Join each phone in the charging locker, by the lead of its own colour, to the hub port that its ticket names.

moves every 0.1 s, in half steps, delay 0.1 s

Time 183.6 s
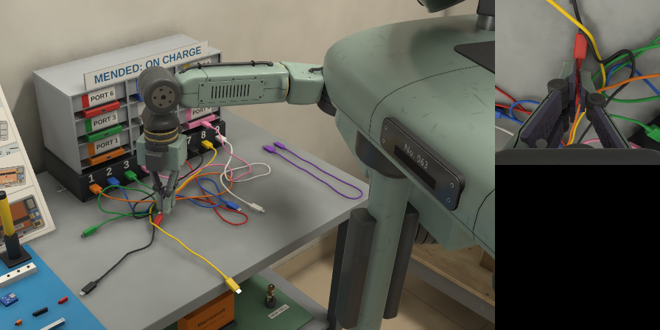C531 R465673502500600500402500521002e550620527

R553494486484434499500e545518506
R545502486482422497500e528522504
R543510488482424495500e518530503
R541516489485436493500e510528501
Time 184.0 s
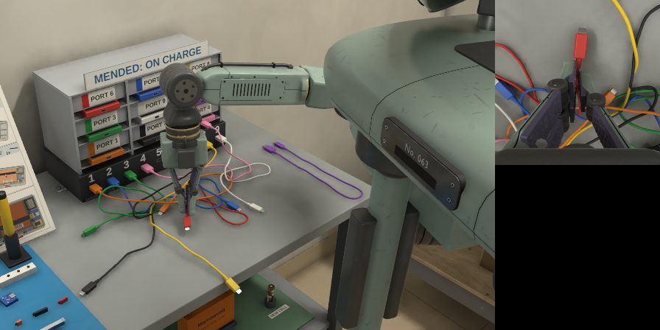C531 R476672500503599489404500472002e560624529

R531516491492460497500e512520501
R520512494e512510501
R510506497e508502501
R502502498500500498500
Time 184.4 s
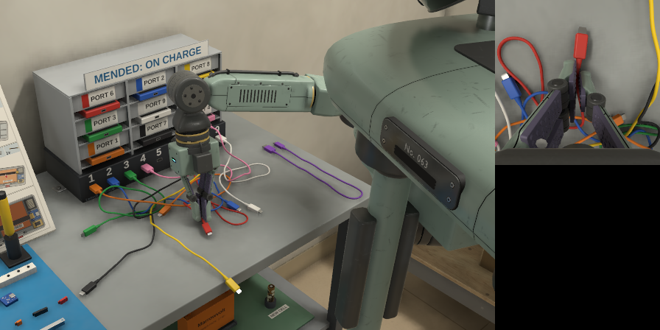C531 R482675498508599485413500450002e563628529

R500500500
hold
R500500500500500500510
R500500500500500500507
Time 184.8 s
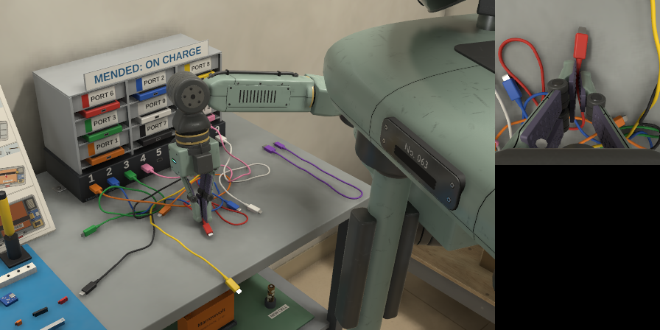C531 R482675498509598485414500450002e563628529

hold
hold
R500498500
R498488502e500486500
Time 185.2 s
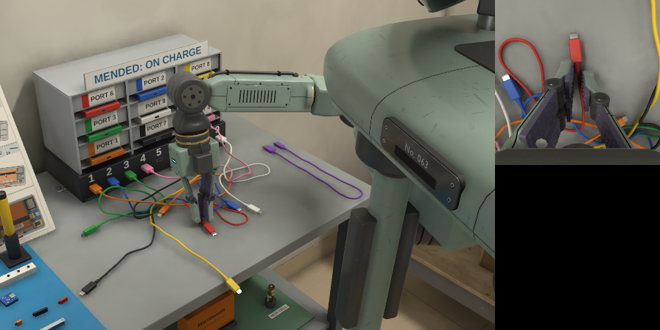C531 R482675498509598485414500450009e563628529

R496474504e502466500
R493452509500502500500e502444498
R489434513500508500537e494440495
R481432516500536500500e496452494
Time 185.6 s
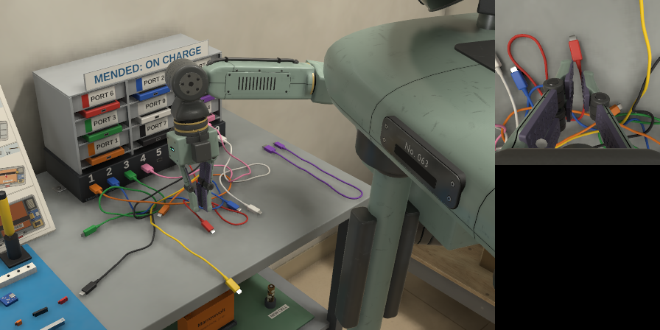C531 R481668499509598485413500451009e563621529

R473442516500564500500e498460494
R467460519500578500500e504470496
R466478521500580500500e500478496
R460496523500580500500e498480496
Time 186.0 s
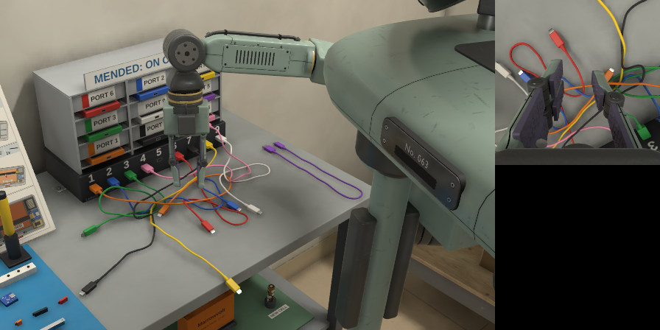C531 R475657503501598483400500495037e562612527

R460512523500578500500e494484496
R465524519500558500500
R471528514500538502500
R481524510500518502500
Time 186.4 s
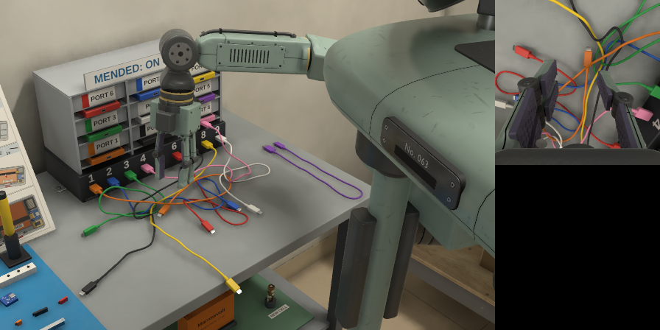C531 R467660507493598484410501543046e561609527

R489516507
R494508502
R498502500502500500500
hold
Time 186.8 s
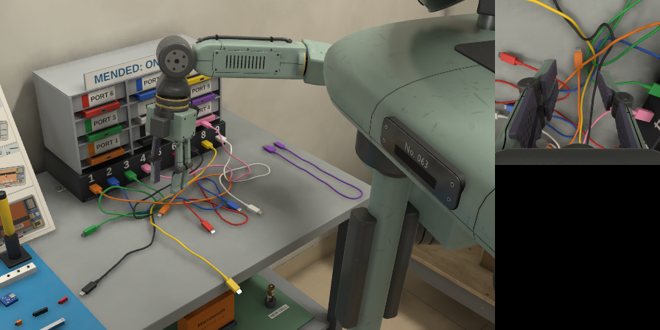C531 R464663509492598484412500548046e559611527

R500500500500500500500
R500502498500500500464
R499506490
R500512478502498498500
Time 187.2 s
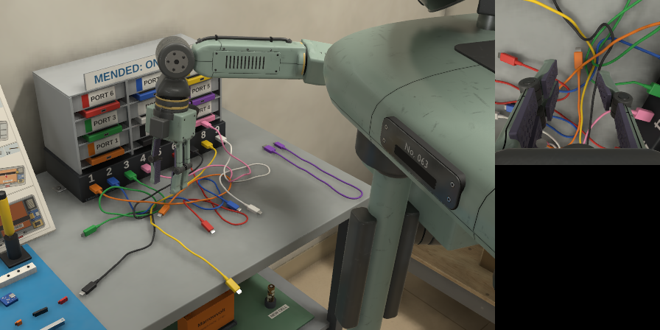C531 R464663508492599485412500548042e559611527

R499524462508496495500e484492497
R496534452510496495500e478490496
R496542454510496495500
R499546466
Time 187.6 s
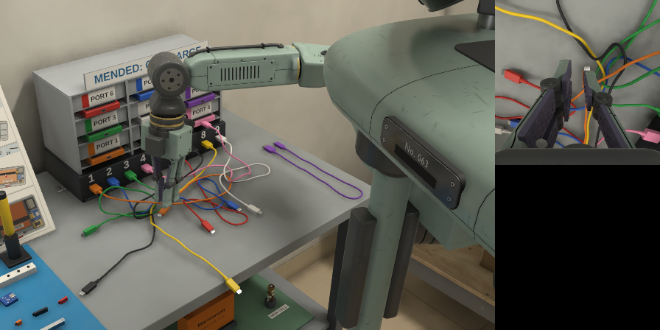C531 R464669500495599490411500546010e556610527

R501536482502498498500
R500524494
R500512500
R500506500500500500514
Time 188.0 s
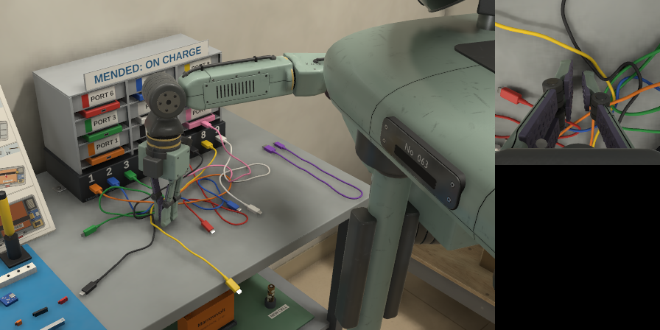C531 R464676496497600492410501544010e553613527

hold
hold
hold
R496500502
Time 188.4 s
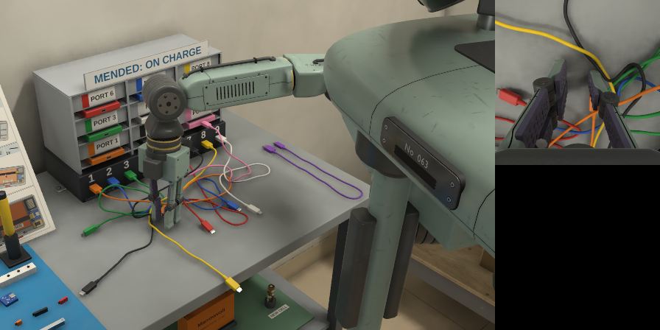C531 R464676496497600492410501544024e553613527

R483500513
R472500522e480496496
R482500522
R498498520
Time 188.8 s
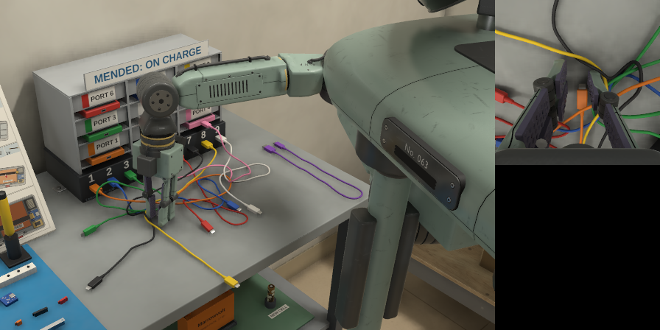C531 R460676499497600491410501544024e550613526

R508500519
R510500519
R510500519
R508500519
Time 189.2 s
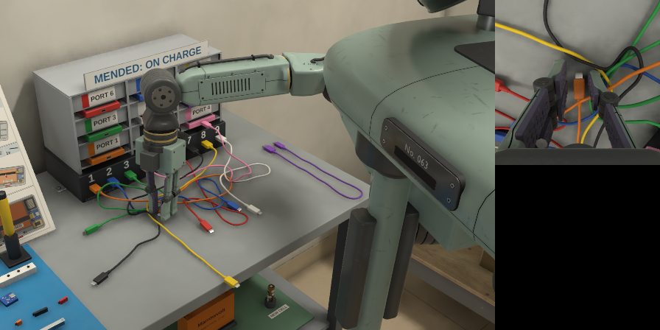C531 R462676504497600492410501544024e552613527

R508500519
R509500517
R507500513
R505500510500500500497
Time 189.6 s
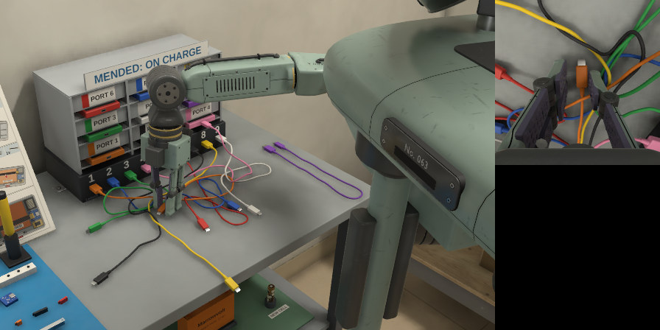C531 R463676507497600492410501544024e555614527

R502502506
hold
hold
R500500500502500500479
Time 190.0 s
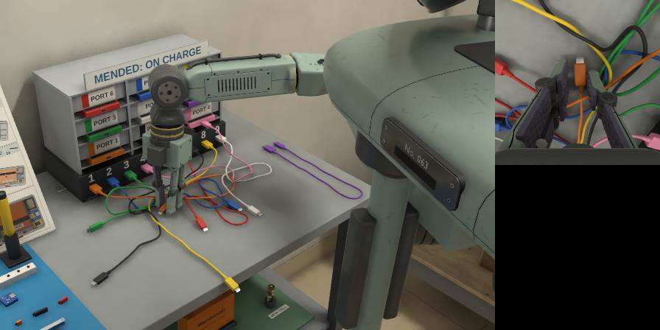C531 R464676508496600492410501544021e555614527

hold
hold
hold
hold
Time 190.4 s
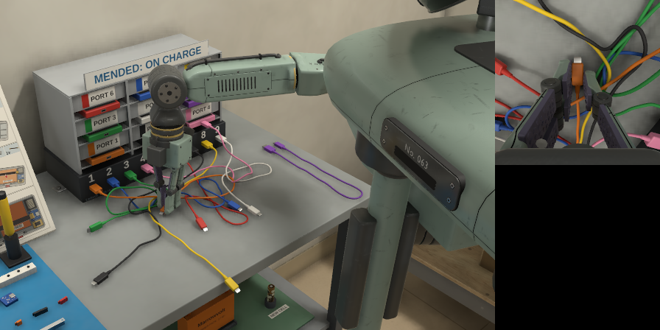C531 R464676508497600493410500544013e555614527

hold
hold
hold
R502500494
R501498486
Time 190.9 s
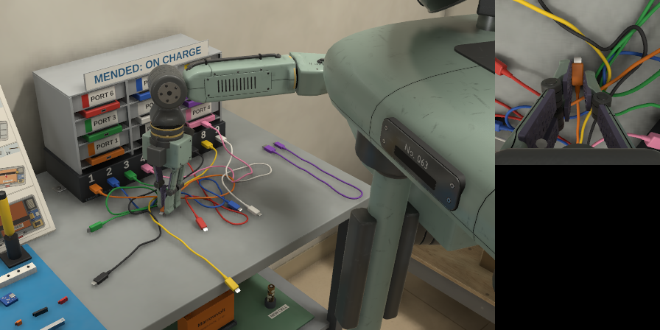C531 R464676508497600492410500544012e555614527

R501498482
R501498482498500500511
R499500488
hold
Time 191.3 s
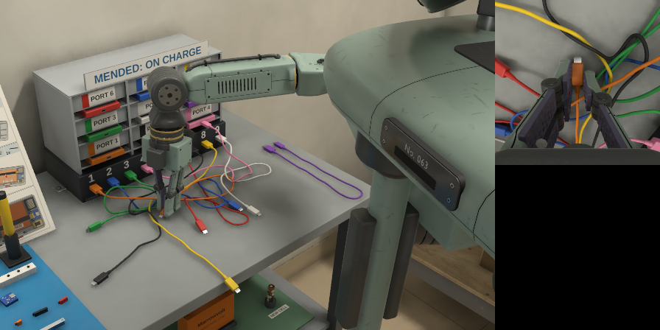C531 R464676505496600492410500544013e555614527

hold
hold
hold
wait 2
R502500506504496500500e500488498
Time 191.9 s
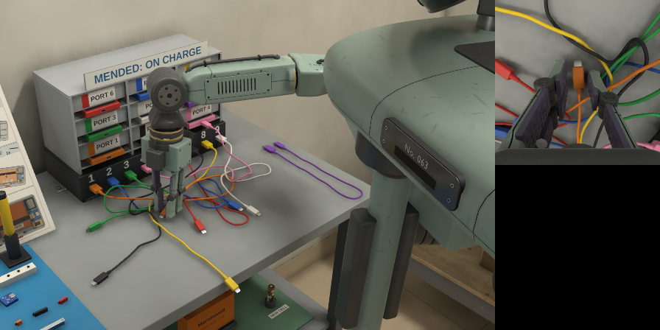C531 R464676505496600492410500545023e555614527

R505498514506492498500
R505498516506490498500
R503500514504492498500
hold
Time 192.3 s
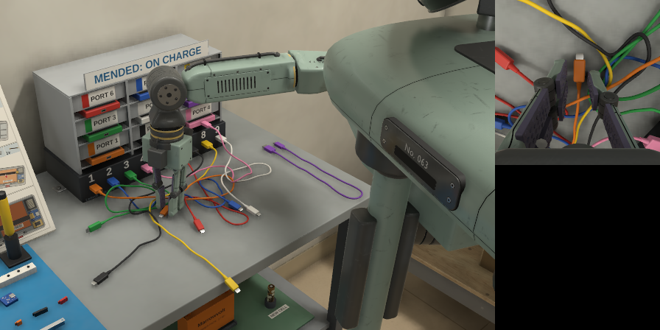C531 R465676507498600495408500539023e555612527

R502502502
hold
R500500500502500500477
R500500500
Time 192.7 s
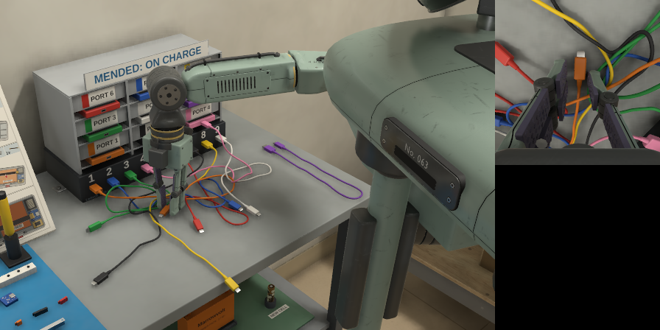C531 R465676508499600496408500539023e555612527

hold
hold
hold
hold
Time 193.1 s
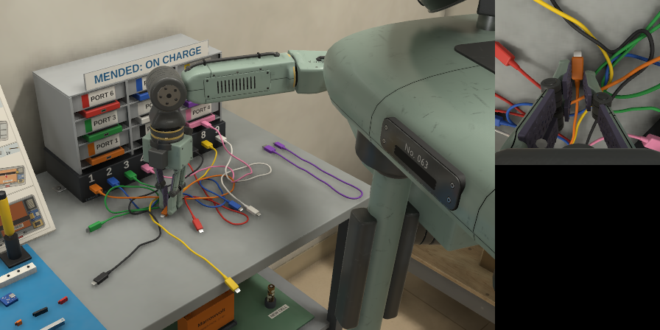C531 R465676508499600496408500539013e555612527

hold
hold
hold
hold
R500488500
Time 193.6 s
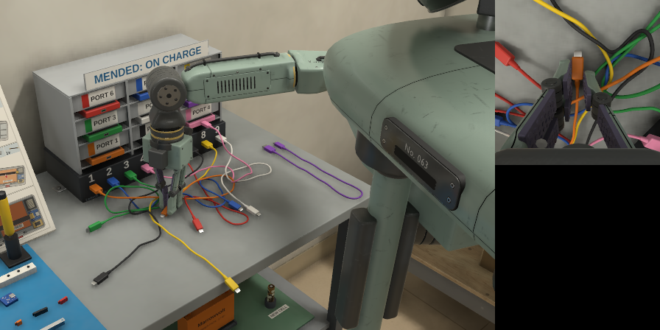C531 R465676508499600496408500539012e555612527

R498472498500502500500
R495454490498518500500
R490442481496536502500e497466492
R486450471496558502500e495460490
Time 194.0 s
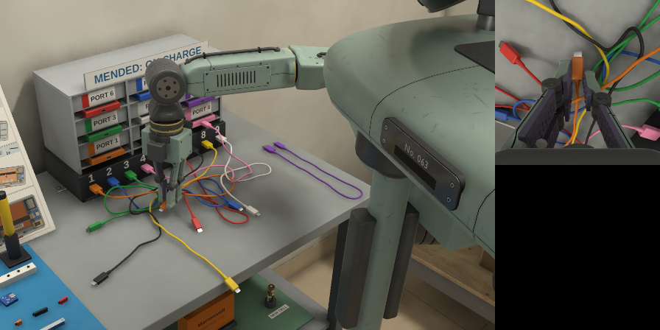C531 R465671507498600496410500543012e555610526

R479464464494574504500e493466491
R475468464495584506500e493466489
R476468476495584506500e495466488
R473464486496586506500e492486495
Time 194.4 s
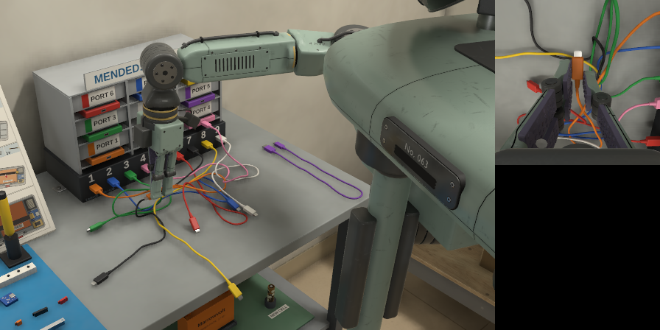C531 R460662500492600495443500582012e553602524

R472464496499584508500e490490495
R470468506499584508500e486500497
R471472516501586508500e484496495
R470484529501586508500e480498496
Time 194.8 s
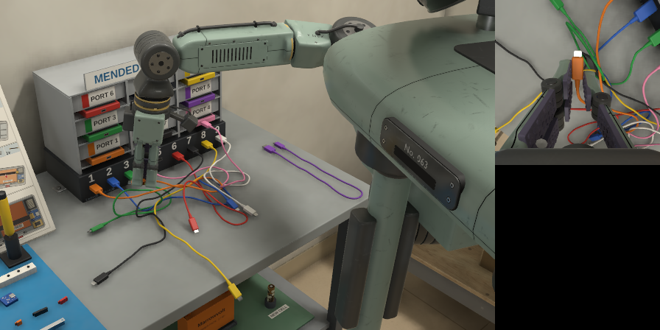C531 R455654499485599501501500600012e551599523

R469498539503584508500e476508498
R464512545505580508500
R460522547504568506500
R459522543504542504500
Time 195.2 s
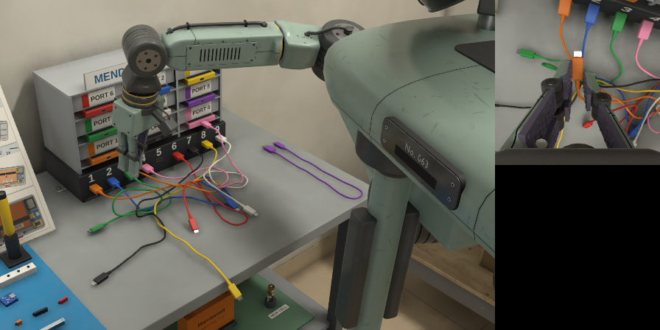C531 R448653507483598512560500580012e545600522

R465520539
R474512528500502500500
R485504517
R493500507
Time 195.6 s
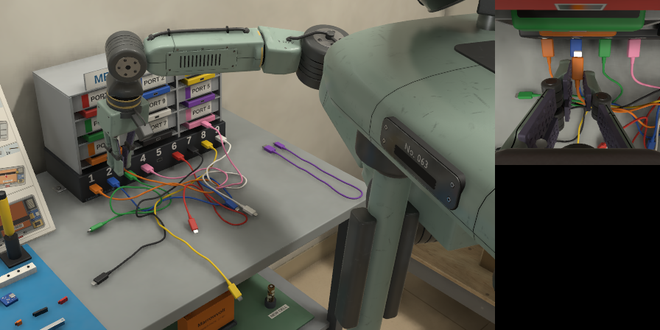C531 R440657515485598516574500568012e538602520

hold
hold
hold
hold
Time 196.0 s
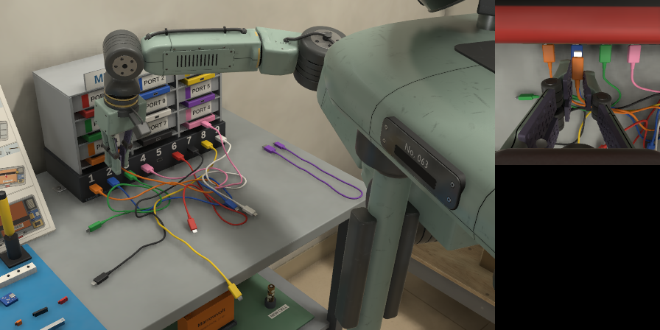C531 R439657516485598516573500568012e537602520

hold
hold
hold
R500498502
R496498504
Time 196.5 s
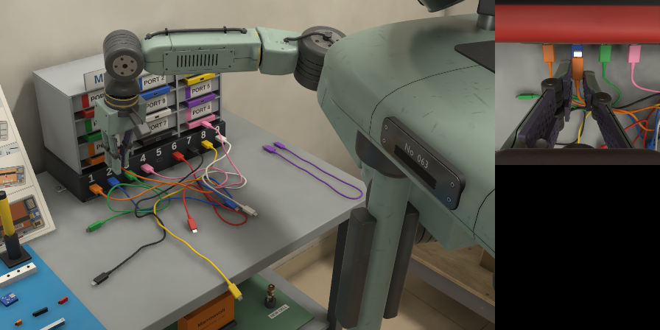C531 R439657516485598516573500568012e537602520

R495500506
R493500507
R493500509
R493500509
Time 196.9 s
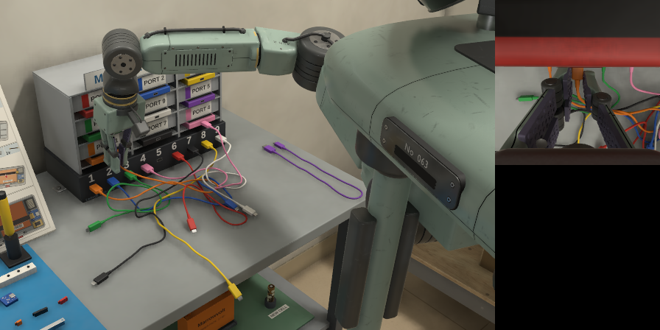C531 R438657517485598516573500568012e537603520

R493500509e500496498
R491500509e498492496
R491502511
R487502513
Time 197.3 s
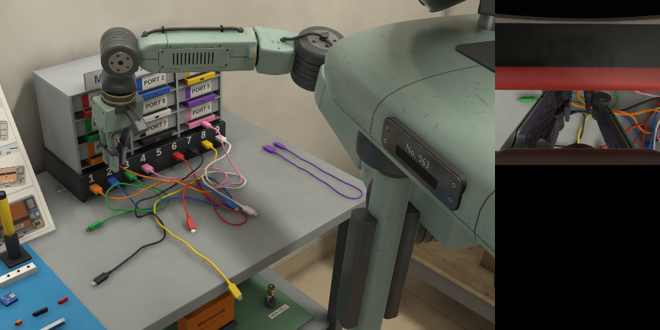C531 R438657517486598515573500568012e536602520

R489502513
R491502511
hold
hold
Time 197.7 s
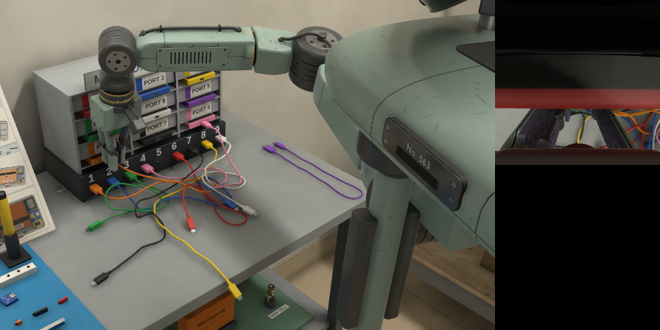C531 R437657518486598515573500568012e535602519

R494502504
R498500500502500504510
R500500500502500504508
hold
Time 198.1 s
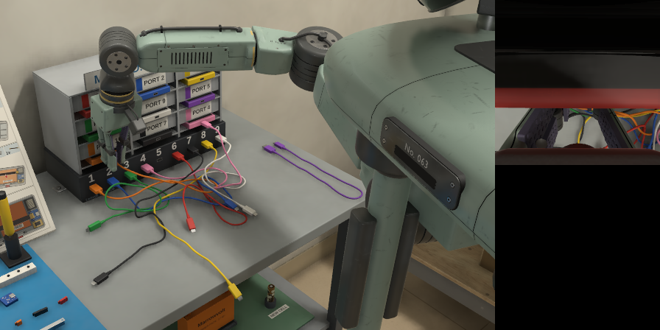C531 R437657518485598516573500568017e535602520

hold
R500498498
R504488494
R511474487500500500526
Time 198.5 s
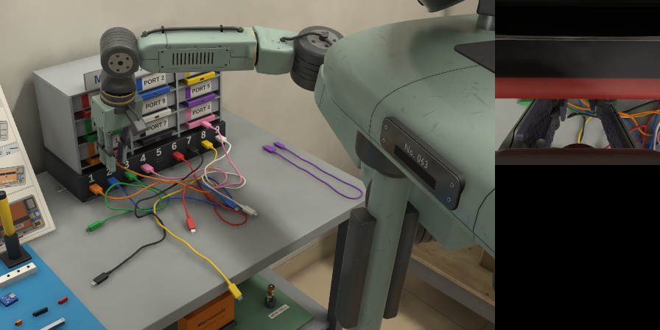C531 R437657518485597516573500568020e536602520

R530462469500490500500
R540458453500476500500
R532476447500448498500e533492507
R514498449498422496500e519514511
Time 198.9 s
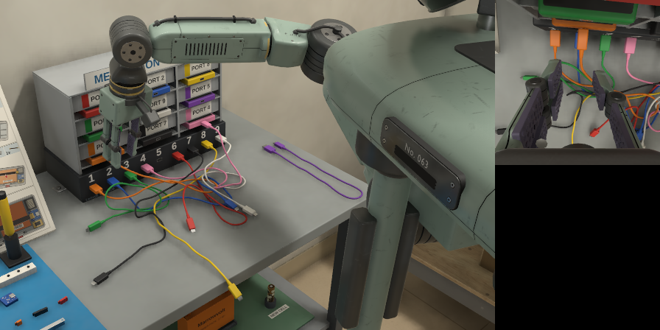C531 R443649510482597515564500577039e541599520

R495516458498408496500e501536512
R483522467498408496500e485544509
R476526472498408496500e474544504
R474528474500408498500e466540499
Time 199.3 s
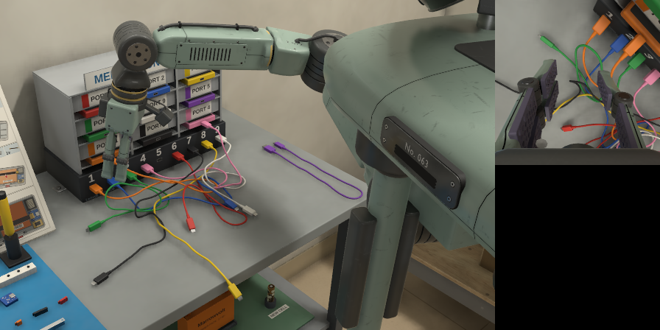C531 R442652502480598501502500600046e542605522

R474532474502406498500e459542495
R474534474502410498500e457536491
R474538476500424498500e459534489
R478536478502446500500e463528489
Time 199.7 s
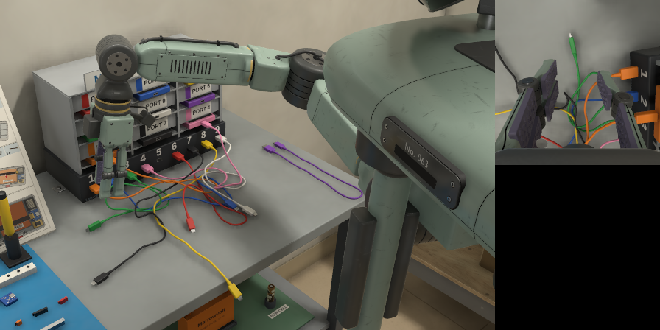C531 R436659496486598489440500580046e533613521

R485530483502470500500e475520492
R491520489e486508495
Re496500498
R498502498
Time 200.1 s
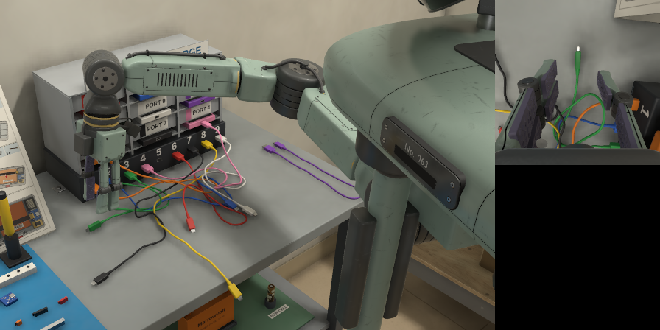C531 R433665493489599487426500567046e528618520

hold
hold
R502506498508500503468
R504514496517502507500
R505520494529504512500
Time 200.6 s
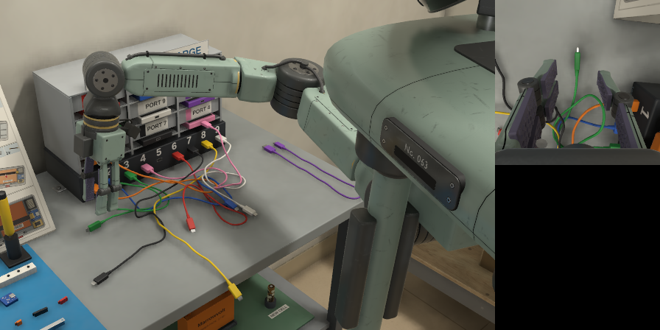C531 R433665493488599489426498567046e528617520

R507524491538506517500
R507528489539506517500
R505528492535506515500e498474494
R504526494521504508500
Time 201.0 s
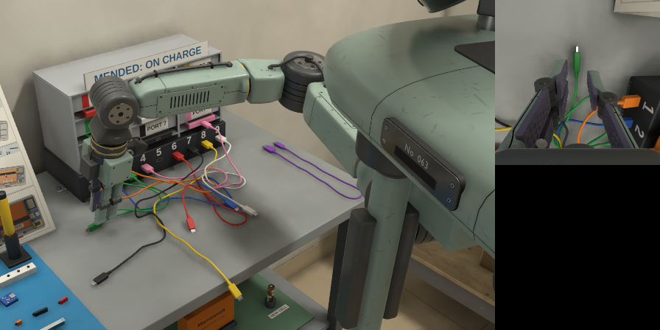C531 R434670491477596515430473566018e530614520

R502520498
R500514500502500500500
R500508500
R500504500
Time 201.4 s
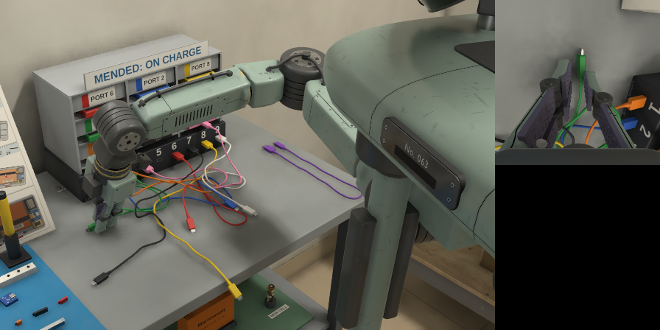C531 R435675490474593525432464564014e529612520

hold
R498502504
R496502506
R495504506
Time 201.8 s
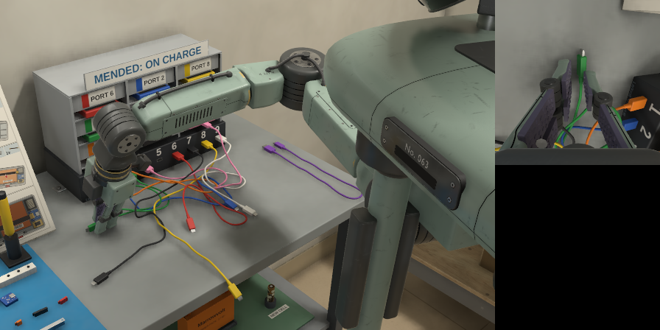C531 R435675490474593525432464564014e529613520

R495504506
R495506506
R495506506
R496506504
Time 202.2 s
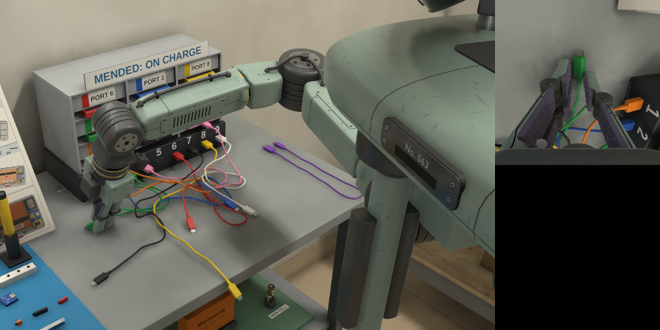C531 R433675492474593525432464564014e529613519

R498504502
hold
R498500502
R496500504
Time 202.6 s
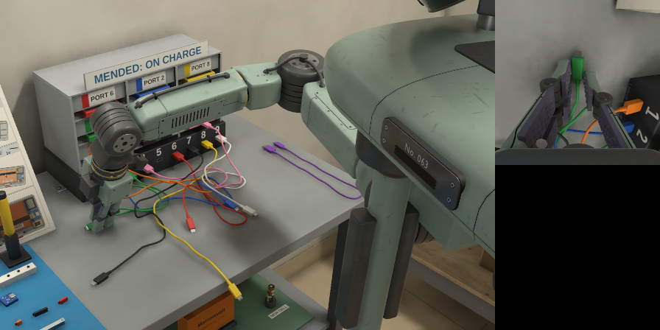C531 R433676492474593525432464564014e528613519

R494500504496500498500
R496500504484498495500
R496500506471498490500
R499502508465498489500e504524506
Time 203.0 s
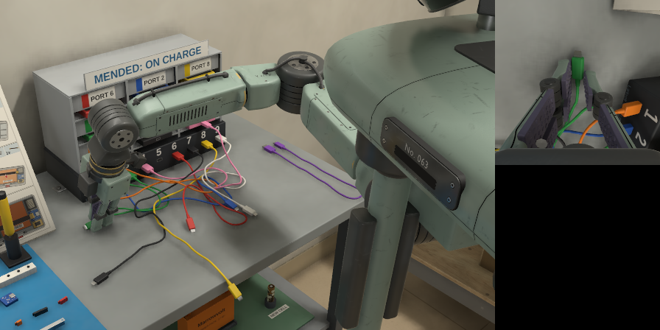C531 R432676493475595520431468565014e529615520

R498502506463496489500
R498502504465496489500
R498502504469498490493
R498502502482498495493
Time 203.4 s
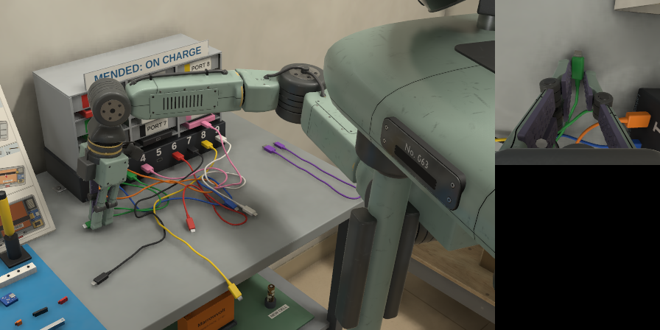C531 R432676494484598493428493569014e529621521

R500502502494498498493
hold
hold
hold
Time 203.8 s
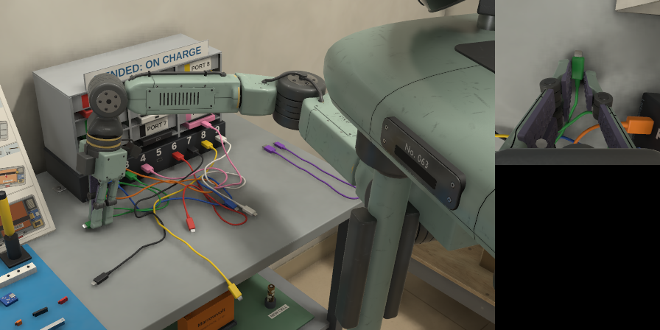C531 R432676495486598485427500568014e528624521

hold
hold
hold
hold
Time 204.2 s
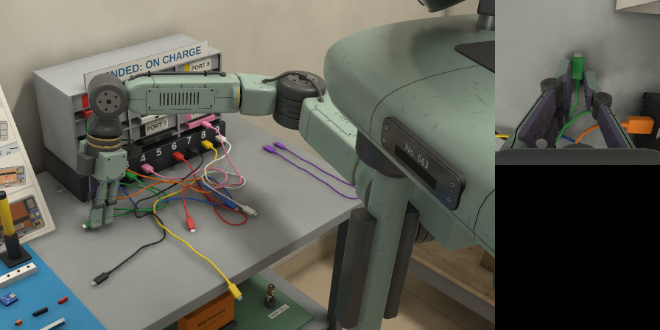C531 R432676495486598485427500568013e528624521

R500500500500500500510
R500498500
hold
hold
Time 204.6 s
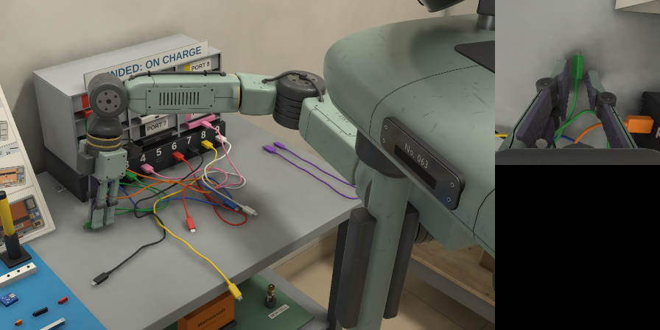C531 R432676495487598485427500569023e528624521

hold
hold
hold
R500500498504506500500
R502500496506510502500
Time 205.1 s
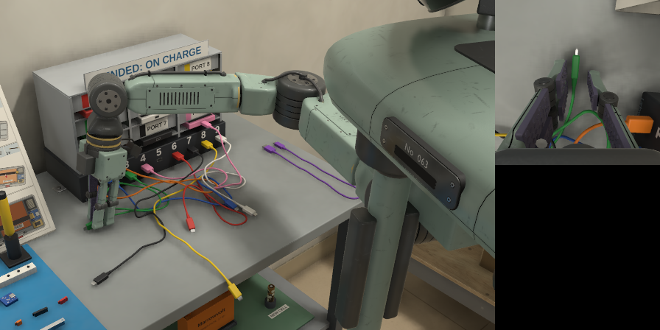C531 R432676495486598485427500568023e528624521

R502500496506510502500
R502500498504508502500
R500502498504506500500
hold
